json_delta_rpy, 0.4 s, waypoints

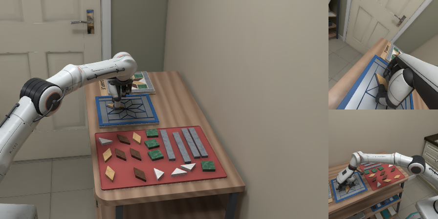R 395 721 24, 0 0 -100, -20 98 0, 17, tips 24 39 155, 24 94 157, 9 61 104, -14 58 90, -31 57 79. Base. Camera 548 -777 891, 4 86 -50, 100 -1 6

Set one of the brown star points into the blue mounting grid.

{"arm": {"position": {"x": 4.4, "y": -18.2, "z": 17.8}, "rotation": {"roll": 0.0, "pitch": 0.1, "yaw": -0.2}, "grip": 0.12, "thumb": {"thumb_x": 0.3, "thumb_y": 0.5, "thumb_z": 0.0}, "index": {"index_x": -0.2, "index_y": -0.3, "index_z": 0.0}, "middle": {"middle_x": 0.0, "middle_y": 1.0, "middle_z": 1.5}, "ring": {"ring_x": 0.1, "ring_y": -0.3, "ring_z": 3.6}, "little": {"little_x": 1.1, "little_y": -0.1, "little_z": 2.9}}, "base": {"forward": -0.1, "left": 0.1, "turn_left": 0.0}}
